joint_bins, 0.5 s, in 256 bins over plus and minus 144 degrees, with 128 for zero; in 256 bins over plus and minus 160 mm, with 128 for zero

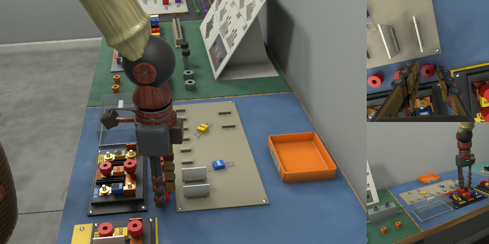R joints -3 19 41 93 0 27 0, 550 28 32, 0 0 -100, 5 -100 0, 32. Torso joints 302. Camera 696 -511 583, -15 81 -57, 99 15 -4

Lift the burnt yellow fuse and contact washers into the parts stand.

128 126 127 129 129 130 127 50 128
